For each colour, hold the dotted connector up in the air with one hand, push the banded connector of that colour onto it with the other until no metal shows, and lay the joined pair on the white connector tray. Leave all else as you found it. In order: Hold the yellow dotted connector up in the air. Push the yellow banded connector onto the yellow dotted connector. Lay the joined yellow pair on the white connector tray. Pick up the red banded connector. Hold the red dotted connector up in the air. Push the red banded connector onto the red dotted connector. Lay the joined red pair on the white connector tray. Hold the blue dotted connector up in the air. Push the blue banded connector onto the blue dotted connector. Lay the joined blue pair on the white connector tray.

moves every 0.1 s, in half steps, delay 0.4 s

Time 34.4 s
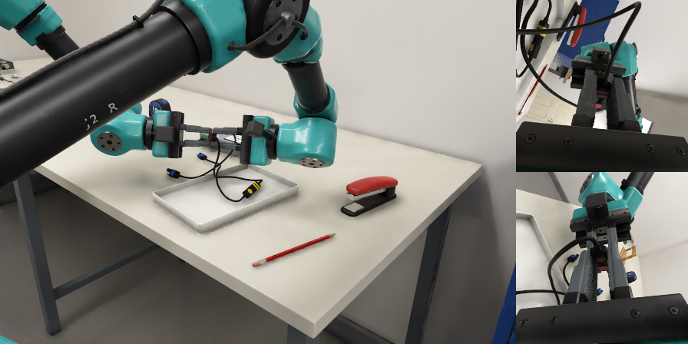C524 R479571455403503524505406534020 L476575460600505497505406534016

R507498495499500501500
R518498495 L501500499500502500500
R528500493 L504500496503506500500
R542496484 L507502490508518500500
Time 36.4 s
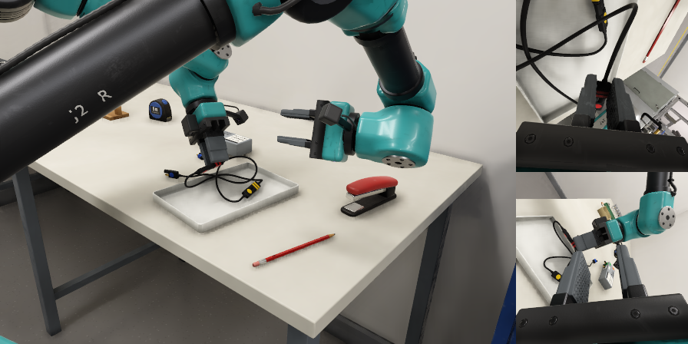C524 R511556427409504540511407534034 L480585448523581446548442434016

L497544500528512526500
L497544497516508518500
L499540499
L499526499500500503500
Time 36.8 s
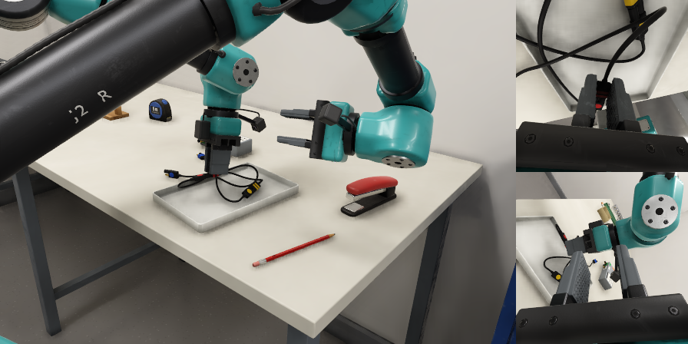C524 R511556427409504540511407534034 L479591449488597477546485413016

L499514499
hold
hold
L500502500
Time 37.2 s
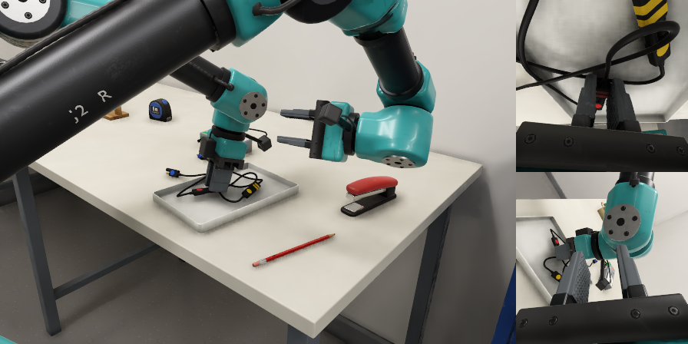C524 R511556427409504540511407534034 L479600450477597488543499410016

hold
hold
hold
hold
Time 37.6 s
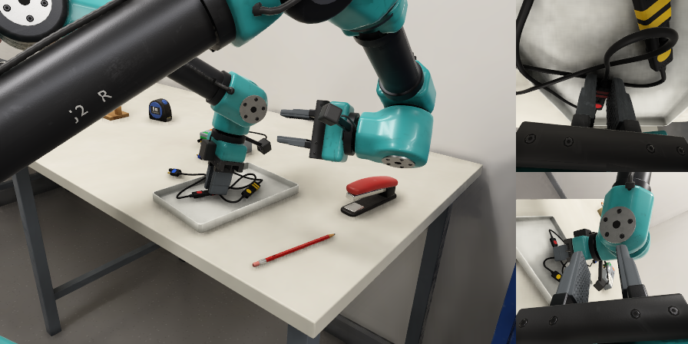C524 R511556427409504540511407534034 L479600449477597488543499410016

hold
hold
hold
L500502500500500500518
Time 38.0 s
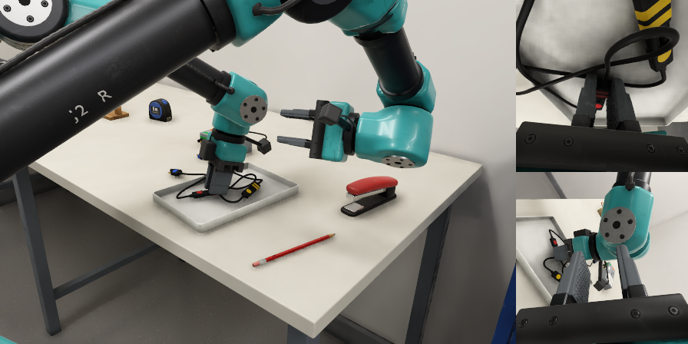C524 R511556427409504540511407534034 L479600449477597488543499410016

hold
hold
hold
hold
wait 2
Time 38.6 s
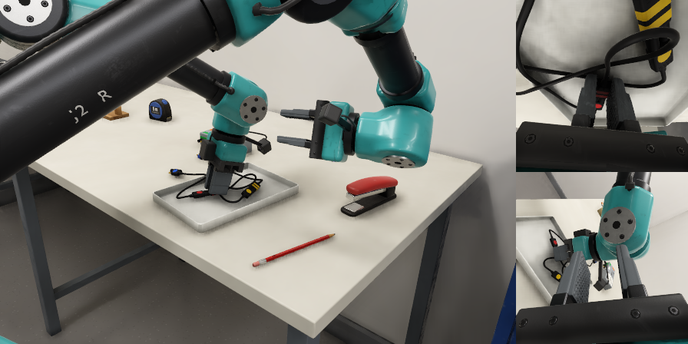C524 R511556427409504540511407534034 L479600450477597488543499410016

hold
R500500503499502499500 L500498500
R500500508493504499500 L500496500
R500500524482510499500 L499488501503496500500
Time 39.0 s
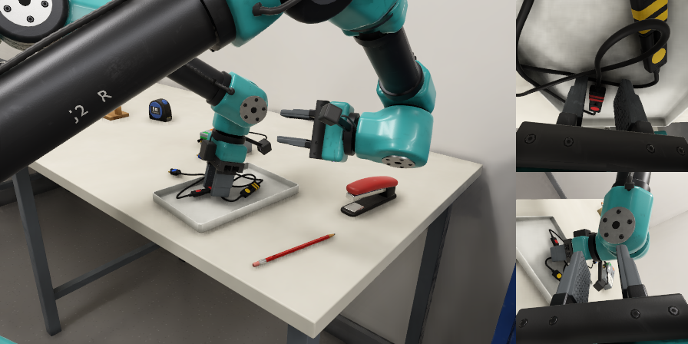C524 R511556427409504540511407534034 L479601449477597488543499410034

R497500544469520498500 L497478503506486500500
R495502564453534500500 L495468506511470500500
R496504581441546505500 L492464512515452498500
R496508589435554511500 L485462519520436496500
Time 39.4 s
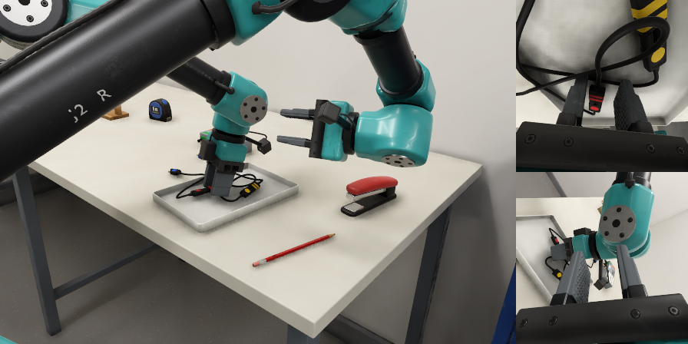C524 R511556428409506542511407536034 L479600449477597488543499410034

R498510588437562515500 L479466529522424496500
R499514581440566521500 L473474535521416495500
R500520574443570526500 L466482540520412494500
R502526562450570527500 L462490544518412492500
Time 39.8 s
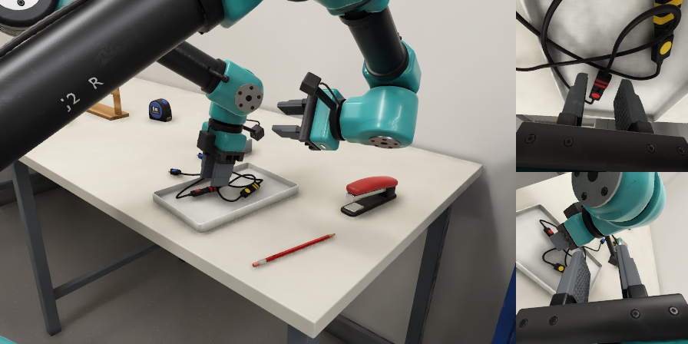C524 R511557441420521557524424560034 L478594451480597491561506421034

R503532549457568529500 L461498543515412492500
R501538537464562527500 L461504543515410492500
R502538524473552521500 L465514541512410492500
R501530514481536515500 L469522537510418493500
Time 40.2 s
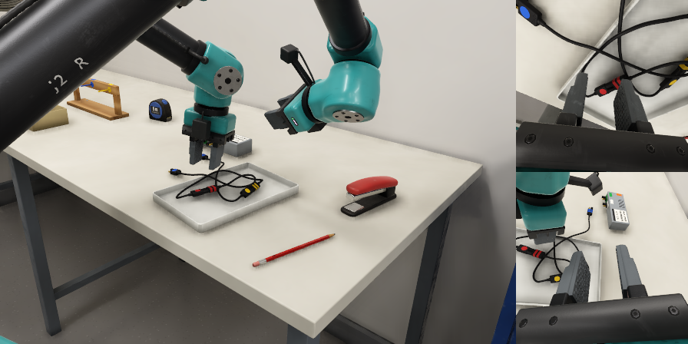C524 R510560459448541575565462566034 L472588458487599497596512473034

R502520507490520507500 L476528526507430493500
R500512503496510504500 L482526519505446494500
L489522512503466497500
L493516507501482499500
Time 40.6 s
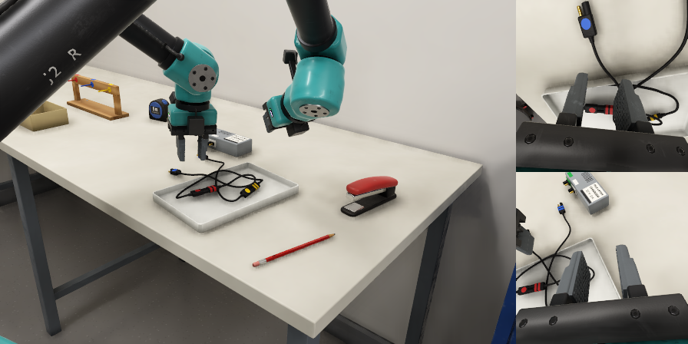C524 R511567467474554580593492536034 L464589467494600502592505540034

R500500500 L497508503500492500500
hold
hold
L496508502494506492500
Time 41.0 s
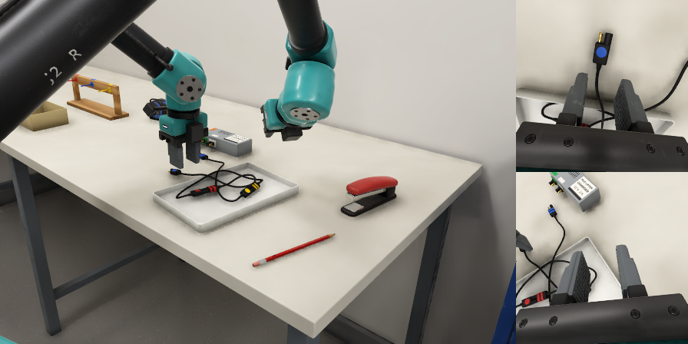C524 R511570468479556580596498527034 L460595472496600504568500573034

L489516503487510485500
L485524505485510484500
L487528505488508486500
L494524503491504492500
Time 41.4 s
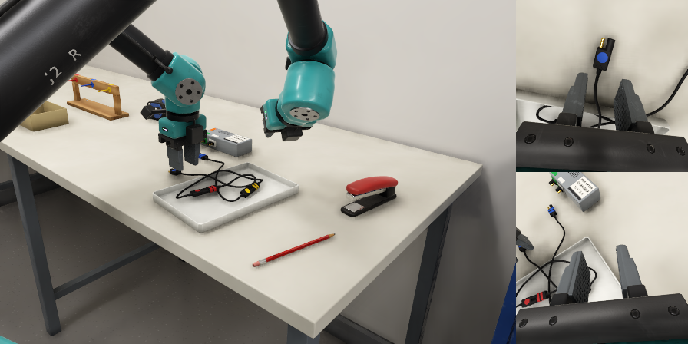C524 R511570468479556580596498527034 L459596472496600504565500576034

L499514501
L500506500
hold
hold
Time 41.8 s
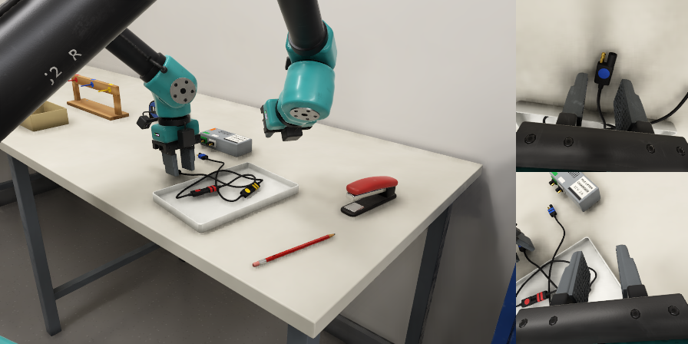C524 R511570468479556580596498527034 L457601473507600494571499571034

L500502497500500500466
hold
hold
hold
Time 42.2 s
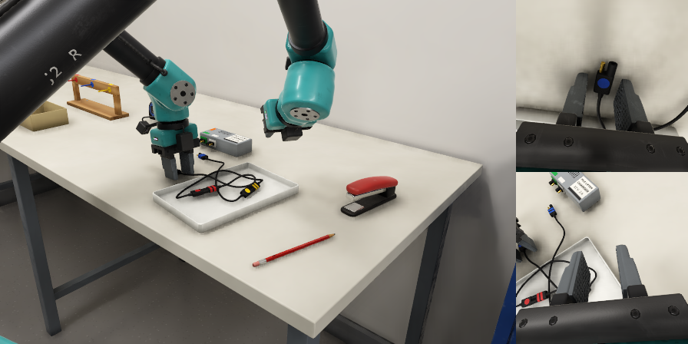C524 R511570468479556580596498527034 L456603473508599492571500571034

hold
hold
L500494500501502499500
R499500501 L500488497503508500500
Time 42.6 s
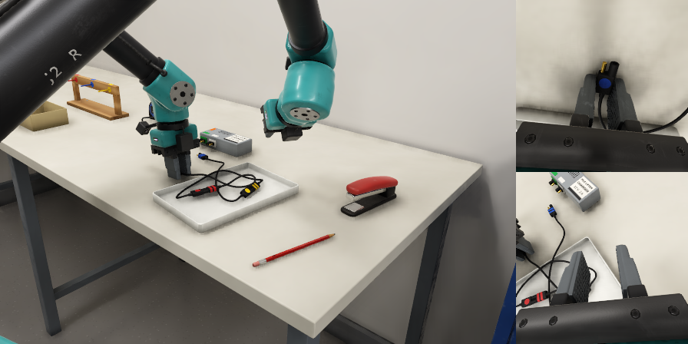C524 R511570468479556580596498527034 L456603473508599492571500571017

R493500507500498500500 L500478497504520498500
R484502515500496500500 L500472497506534497500
R464504527500494500500 L500468494508548497500
R445506542500490500500 L501468487513564498500
